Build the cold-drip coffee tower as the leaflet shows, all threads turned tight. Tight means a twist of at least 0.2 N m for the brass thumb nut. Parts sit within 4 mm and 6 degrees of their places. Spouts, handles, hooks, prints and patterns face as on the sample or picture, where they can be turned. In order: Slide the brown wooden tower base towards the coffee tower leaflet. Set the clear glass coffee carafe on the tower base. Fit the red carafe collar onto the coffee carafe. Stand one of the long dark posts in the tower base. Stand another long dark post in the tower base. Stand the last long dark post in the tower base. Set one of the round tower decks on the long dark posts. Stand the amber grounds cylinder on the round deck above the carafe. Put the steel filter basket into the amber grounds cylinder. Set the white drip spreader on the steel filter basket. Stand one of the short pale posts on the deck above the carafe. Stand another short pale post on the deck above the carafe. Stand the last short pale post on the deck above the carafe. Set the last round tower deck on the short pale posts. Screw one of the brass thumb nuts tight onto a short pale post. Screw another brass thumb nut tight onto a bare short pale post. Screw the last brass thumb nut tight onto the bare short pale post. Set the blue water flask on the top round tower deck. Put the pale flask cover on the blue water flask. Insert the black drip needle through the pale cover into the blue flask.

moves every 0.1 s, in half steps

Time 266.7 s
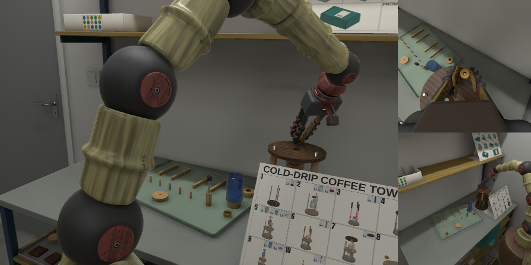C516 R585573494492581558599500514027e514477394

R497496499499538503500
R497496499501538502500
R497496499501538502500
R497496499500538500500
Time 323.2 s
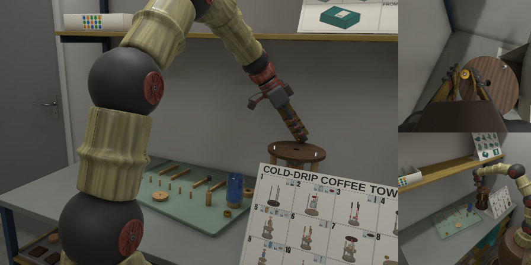C516 R585572495559581497494500400028e496478410

R495496496499482503500
R497496495499468503500
R499496498501454504500
R499496498499442506500
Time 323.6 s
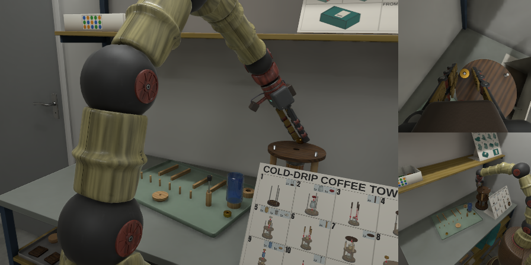C516 R585572494555583511520500402039e494475404

R499494498499436506500
R499496498497436507500
R499498498497438507500
R498498501499440506500
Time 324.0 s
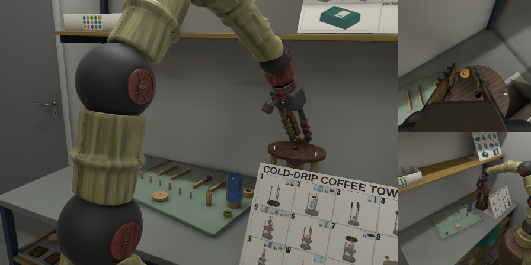C516 R585572494542585532561500421039e495472396

R498494501498442504500
R497494499495442503500
R497496499495438503500
R498498501495436503500
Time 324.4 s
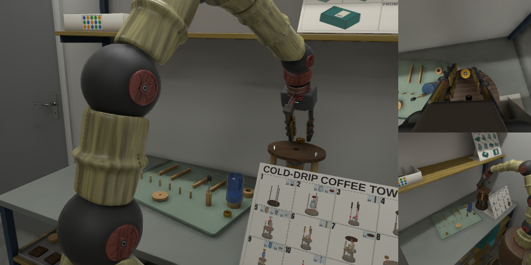C516 R585572495523587543588500453039e500472394

R500496500496434501500
R499496498496434501500
R496498498494434502500
R497498499493438500500
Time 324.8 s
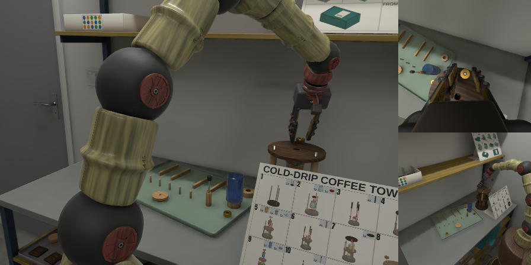C516 R585572495501589545600501497039e508476396

R497498499494446499500
R498498497496458498500
R496496498499472498500
R496496498500484500500
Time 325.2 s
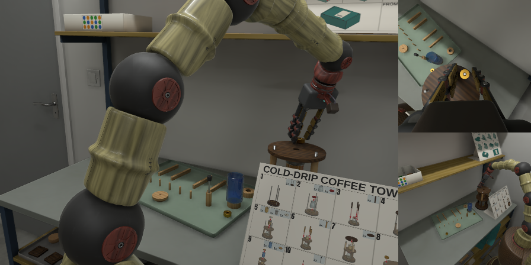C516 R586573495489590541597500524039e515480399

R496496498500492500500
hold
hold
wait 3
R498498497
